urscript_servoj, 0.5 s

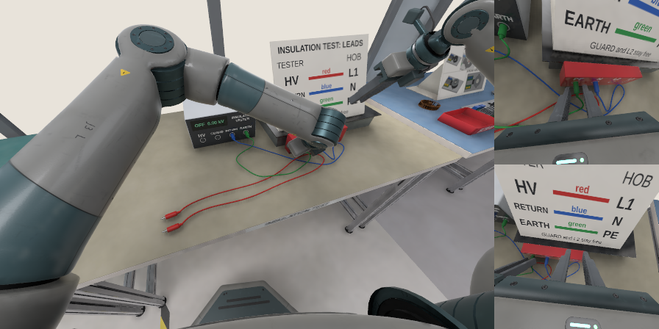R joints 86 69 -54 110 -97 90 26, 627 -432 204, 54 12 -83, 21 -98 0, 30. L joints 108 -13 -105 97 -117 72 139, 573 -261 50, 61 -21 -76, 19 -89 41, 30. Torso joints 578. Base. Camera 135 -12 453, 68 -7 -73, -10 -99 0
servoj([1.4949, 1.2081, -0.9505, 1.9171, -1.6875, 1.5714, 0.4546]) # right
rq_move(196) # right
servoj([1.8773, -0.2245, -1.8354, 1.6995, -2.0489, 1.2537, 2.4338]) # left
rq_move(196) # left
set_torso([0.578])
set_base([0.000, 0.000, 0.0000])

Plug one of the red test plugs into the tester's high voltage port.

servoj([1.4592, 1.1580, -0.9418, 2.0966, -1.5944, 1.5239, 0.4217]) # right
servoj([1.9844, -0.0417, -1.7905, 1.9470, -1.9747, 1.2860, 2.4058]) # left
